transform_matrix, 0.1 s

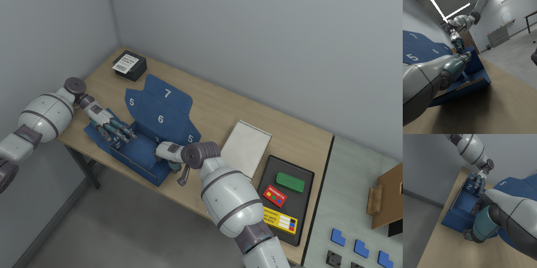R 662 23 61, 2 9 -100, 18 98 9, 28, tips 22 28 153, 21 98 153, 9 55 88. L 687 305 -6, -13 -44 -89, 2 89 -45, 35, tips 72 -128 92, 37 -177 120, 5 -190 126. Base. Camera 284 -232 987, 52 18 -84, 45 -89 8
right matrix: -0.984 0.178 0.017 0.662 0.179 0.980 0.091 0.023 0.000 0.092 -0.996 0.061; gripper: 0.028; thumb: 0.022 0.028 0.153; index: 0.021 0.098 0.153; middle: 0.009 0.055 0.088
left matrix: -0.991 0.021 -0.130 0.687 0.077 0.892 -0.445 0.305 0.107 -0.451 -0.886 -0.006; gripper: 0.035; thumb: 0.072 -0.128 0.092; index: 0.037 -0.177 0.120; middle: 0.005 -0.190 0.126
base: 0.000 0.000 0.000

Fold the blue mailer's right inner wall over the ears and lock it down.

right matrix: -0.983 0.183 -0.005 0.663 0.182 0.982 0.043 0.017 0.013 0.042 -0.999 0.037; gripper: 0.013; thumb: 0.021 0.028 0.153; index: 0.022 0.088 0.154
left matrix: -0.989 0.019 -0.145 0.687 0.078 0.908 -0.411 0.306 0.124 -0.418 -0.900 -0.016; gripper: 0.019; thumb: 0.072 -0.128 0.091; index: 0.041 -0.175 0.122; middle: 0.002 -0.183 0.133
